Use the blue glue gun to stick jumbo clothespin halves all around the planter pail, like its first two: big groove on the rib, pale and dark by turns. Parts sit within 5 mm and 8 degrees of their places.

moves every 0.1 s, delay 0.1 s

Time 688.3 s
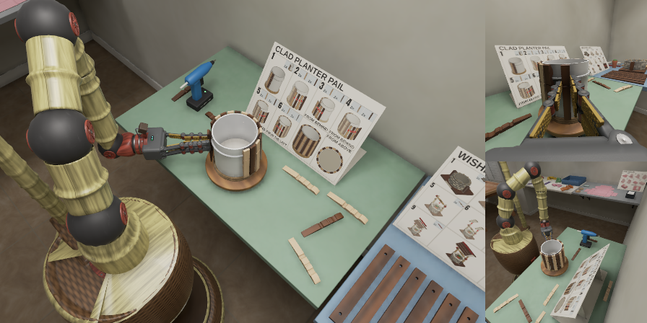C556 R471714412600500505505500400018e402610405

hold
hold
hold
hold
hold
hold
hold
hold
hold
R501498499
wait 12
R501498498500500500510
R501498498500500500509
hold
hold
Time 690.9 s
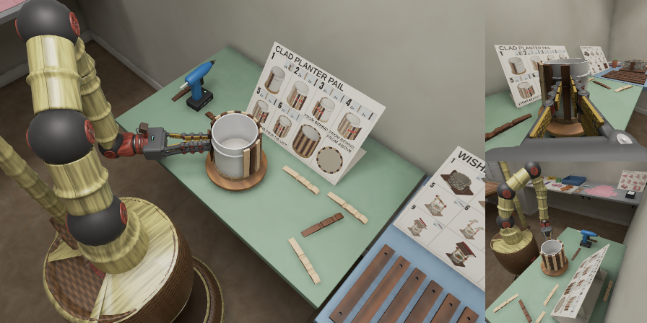C556 R471714412600500505505500400018e403610405

hold
R500499499
R498499499
R496499499
R489499498
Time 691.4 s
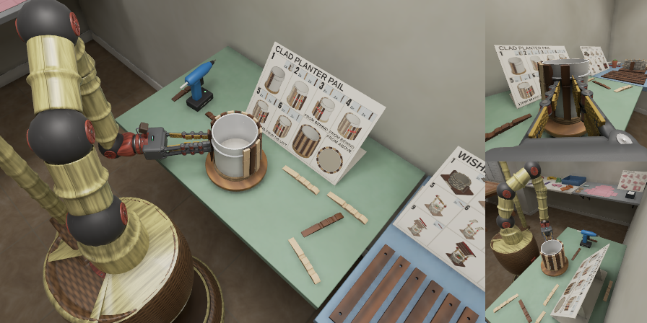C556 R471714412600500505505500400027e402610405

R481498497
R476498497
R478498498
R485499498
R494499499
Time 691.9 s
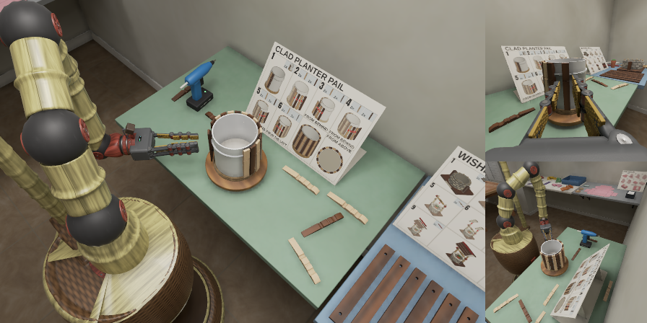C556 R461714412600500505505500400027e394610403

R499499499
hold
hold
R502498506500507504500
R506498514500515508500
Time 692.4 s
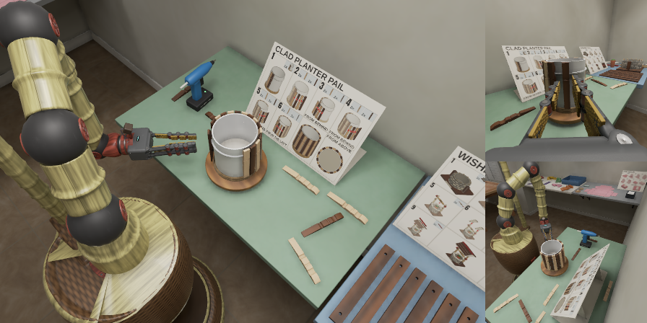C556 R460714412600500505505500400027e393610403

R511497528501528515500
R515497538503538521500
R517496546508545524500
R517497548512548524500
R516496549516549522500
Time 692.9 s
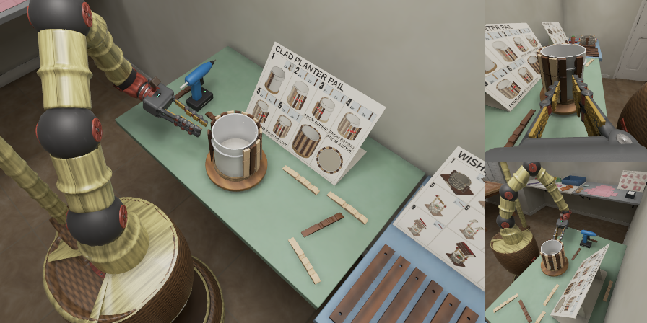C556 R466713430578533447445498417027e411604406

R515496549520549519500
R515496549523549515500
R516496550526549511500
R516497550527549506500
R517498550528550502500
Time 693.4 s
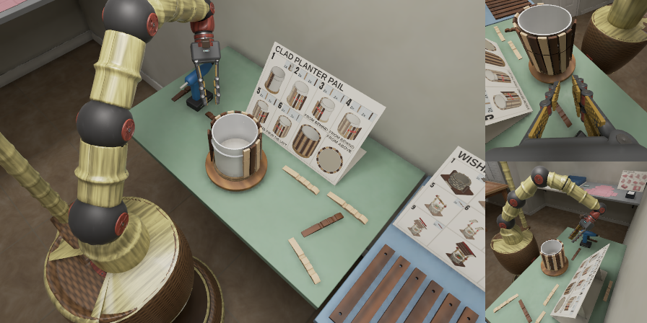C556 R475712458502574433401493489027e441613415

R522503546528550497500
R528507542527551493500
R534512538525552488500
R538515535523552484500
R540518533520552480500
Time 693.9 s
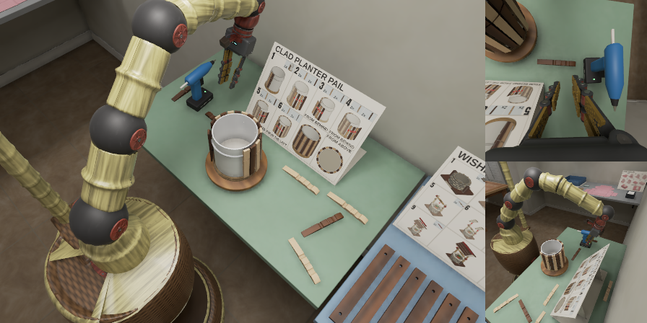C556 R490715482475596489428489569027e457611406

R540517531517552477500
R534514527512546478500
R528512522507538480500
R526512519504535481500
R525512519502534481500
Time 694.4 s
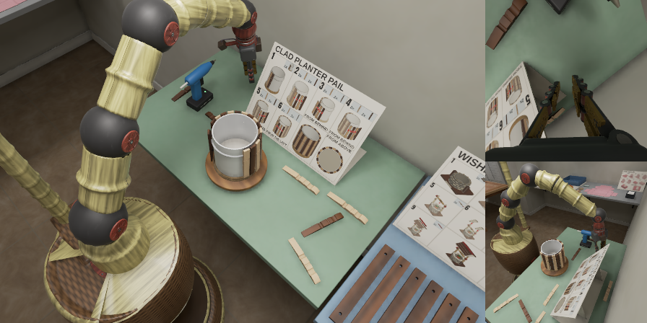C556 R510723497515598516495485599027e454607402

R525511518500534481500
R525511518498534481500
R524510516497531482500
R524510512495528485500
R523510509495525487500
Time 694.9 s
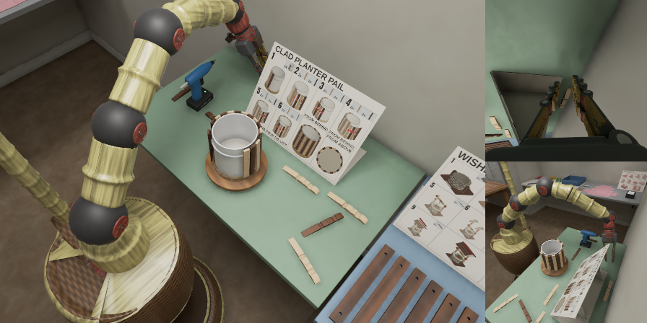C556 R524728507547588494546481587027e453624419

R525513503496519490500
R526516496497512493500
R527516490498506496500
R526515487
R521511489
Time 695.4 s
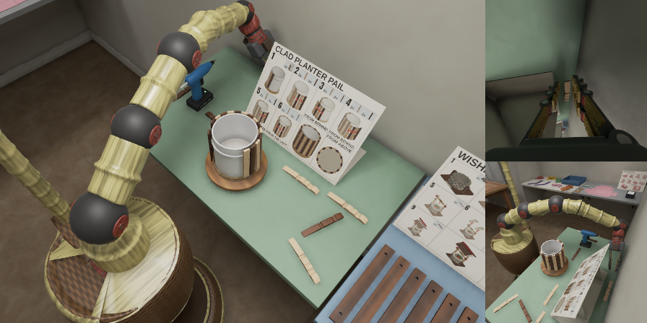C556 R537735508553582476565480574027e459648431

R514507492
R507503496
hold
hold
hold
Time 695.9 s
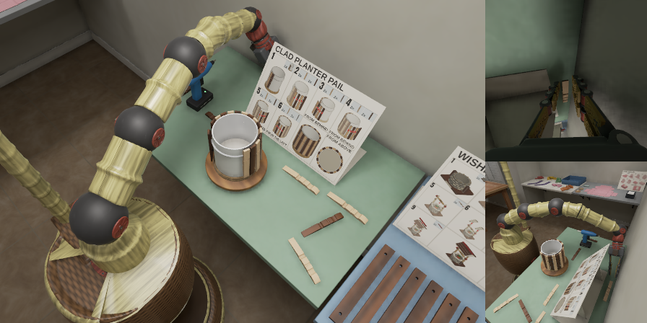C556 R543740505553581476564480574027e463651431

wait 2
R502498496
R504499494
R507499491
R509500489
R511500488
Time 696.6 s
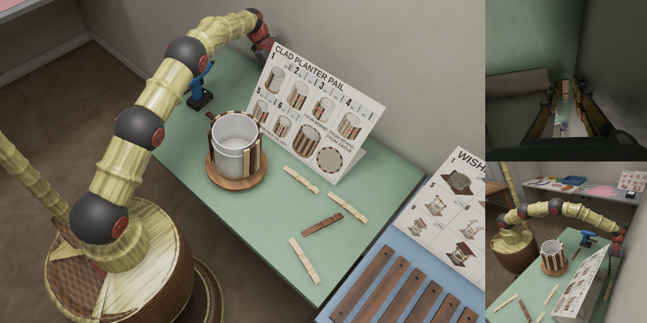C556 R545740503553581476564480574027e463650430

R511501488
R511500488
R510500489
R509500490
R508500491
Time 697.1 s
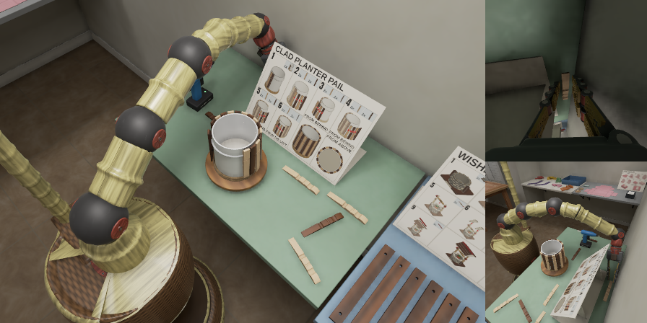C556 R550741499553581476564480574027e466648427

R508499492
R507499492
R506500492
R506500493
R506500494
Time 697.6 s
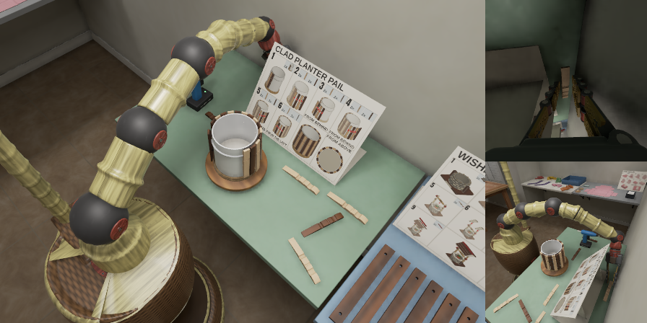C556 R555742495553581476564480574027e469647426

R504500494
R502499496
hold
hold
hold
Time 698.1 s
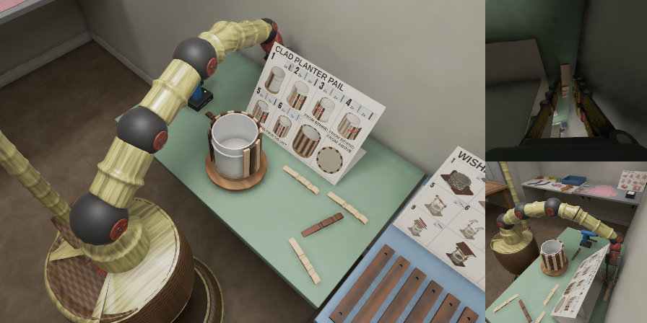C556 R557742493553581476564480574027e470647425

hold
R500499498
R500500498
hold
R499500498
R499500498
R500500498
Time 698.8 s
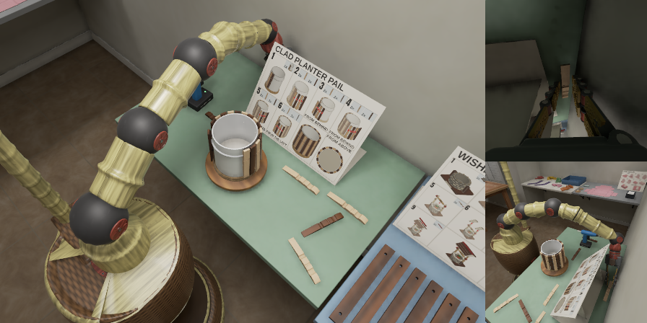C556 R557743493553581476564480574027e470647425

R500500499
R500500499
hold
R500499498
R500500498
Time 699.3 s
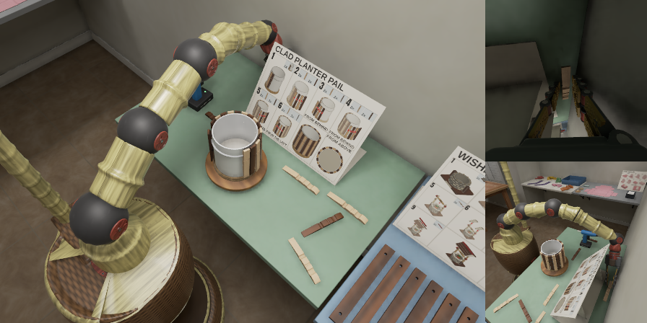C556 R557744493553581476564480574027e470648425

R500501498
hold
R500500499
hold
R500498498
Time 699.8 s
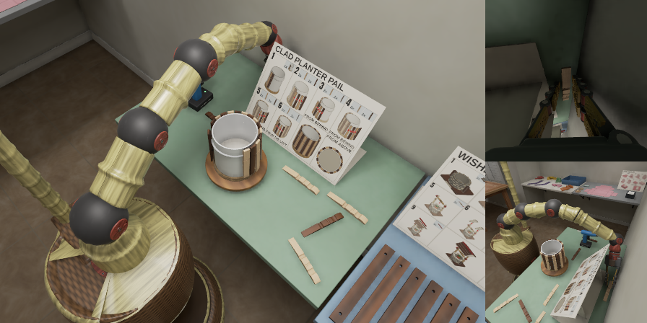C556 R557745493553581476564480574028e470649425

hold
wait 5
R499498499501500500487
hold
hold
R500498498
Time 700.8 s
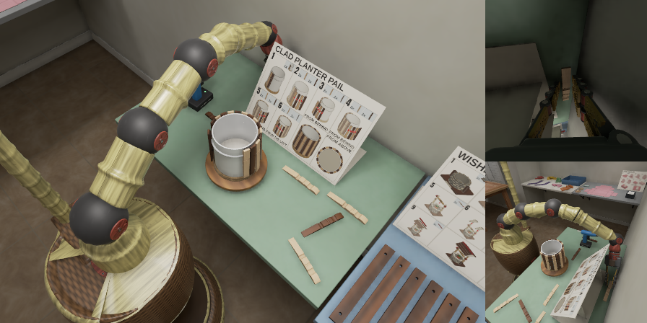C556 R557745493553581476564479574027e470648425

hold
hold
hold
hold
hold
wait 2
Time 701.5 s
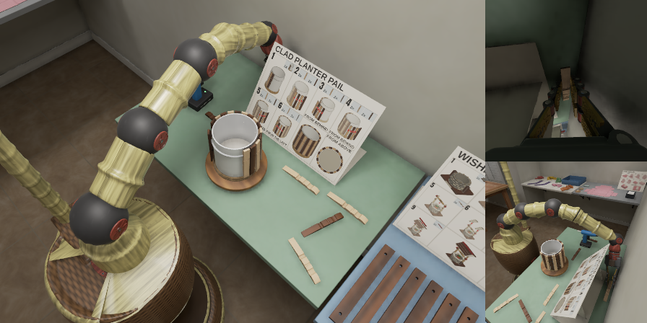C556 R557745493553581476564479574019e470648425

R500498498500500500496
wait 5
R497498501
R494498503
R490497506
R488497508
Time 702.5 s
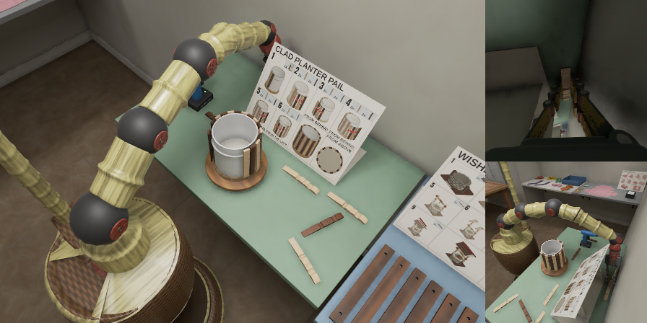C556 R555745494553581476564479574018e469648426

R487497509
R487497509
R485497510
R483497511
R481498512500499500500
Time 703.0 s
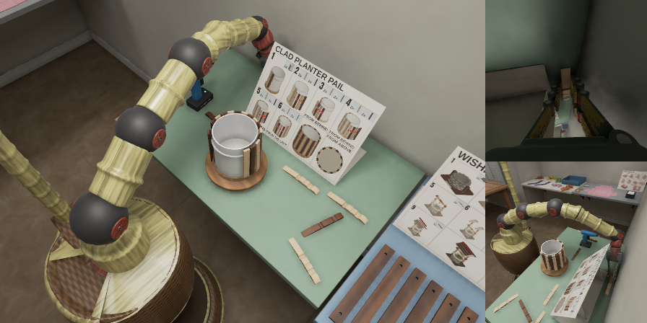C556 R549744500553581476564479574018e466650428

R480498513500498500500
R480498513
R479497514500499500500
R478497514500498500500
R477497514500497500500
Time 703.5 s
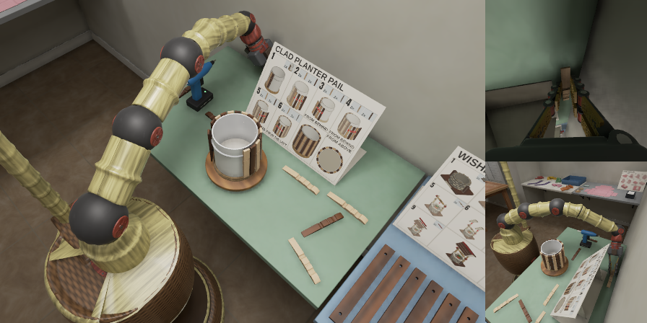C556 R538744508554581477563479575018e460652432

R475498514500496500500
R473498515501496500500
R472498515501495500500
R472498515500495500500
R472498513500495500500
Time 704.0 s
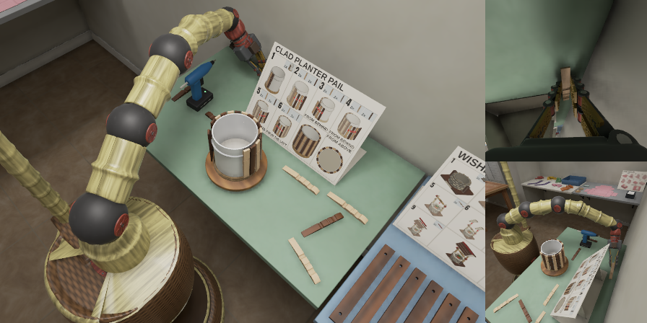C556 R525744516556581481557479579018e453652435

R472499512500495500500
R471498509500495500500
R471498507500495501500
R471498506501495501500
R472499506501496500500
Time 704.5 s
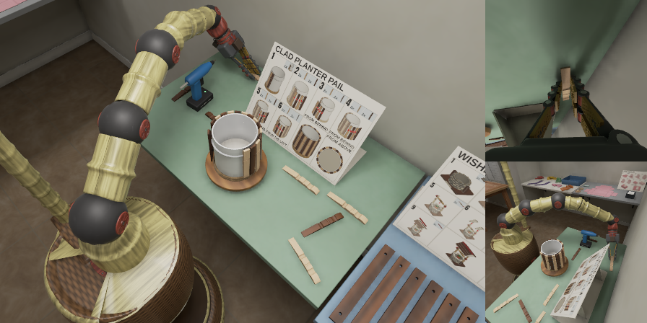C556 R509744523557581487549479585018e444650437

R477499504500497500500
R484500502499498500500
R491499501500498501500
R496499500
R499498499
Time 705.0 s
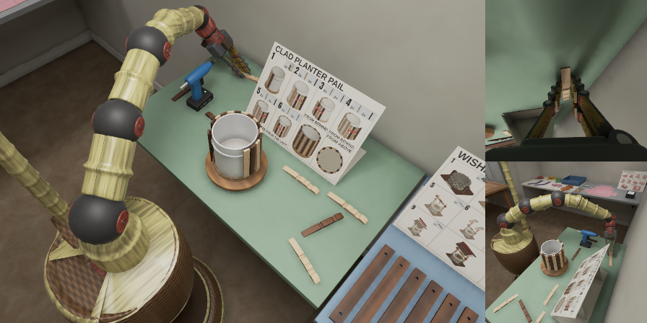C556 R500745526558581490545479587018e439648437

hold
hold
R500498498500500499514
hold
hold
hold
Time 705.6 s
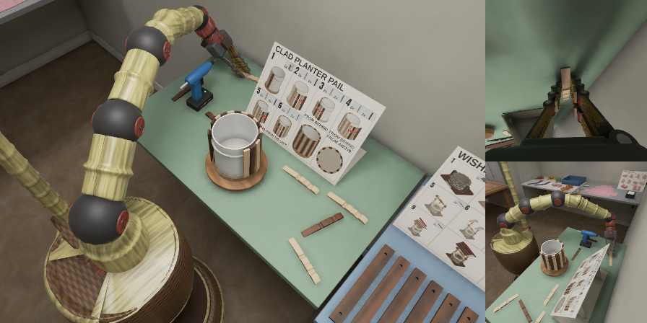C556 R500745526558581490545479587018e439648437

hold
hold
hold
hold
hold
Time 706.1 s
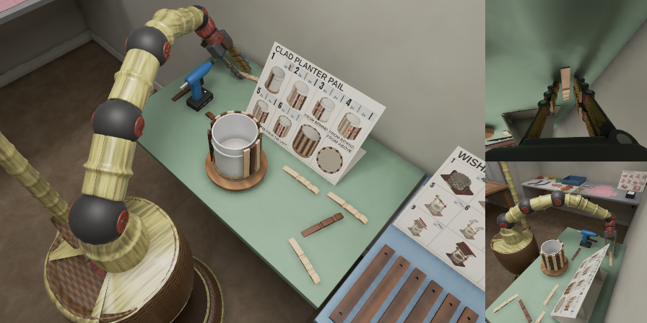C556 R500745526558581490545479587032e439648437

hold
R496493499
R493488499500500501508
R494479498501500503500
R500475494501499507500
R517477488500499514500
R535482482500499520500
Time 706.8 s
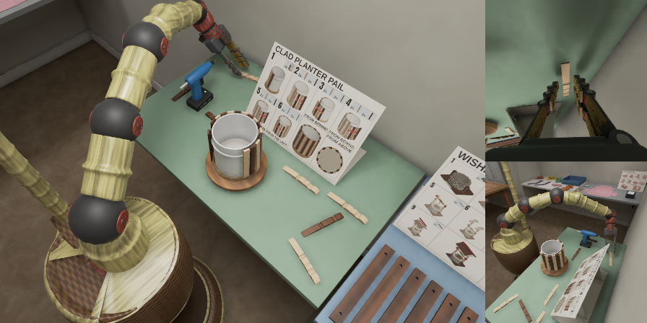C556 R498738525555583491545481587037e439642435

R547487479501500524500
R547489479502500525500
R538497482501500520500
R527505486501500514500
R514510492
